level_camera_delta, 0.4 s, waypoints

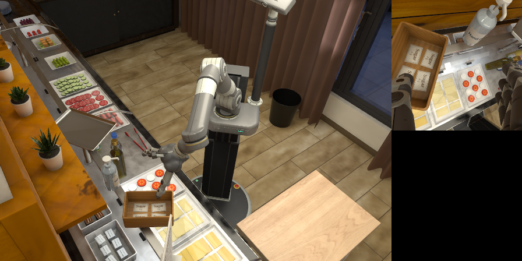R -122 1091 861, -55 83 7, -24 -24 94, 152, tips 0 -93 176, 30 90 178, 0 90 178, -30 90 178. Camera 2512, 3 70 71, 100 -4 0

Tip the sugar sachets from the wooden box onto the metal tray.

R520512408480525489500t500500500i500500500m500500500r500500500
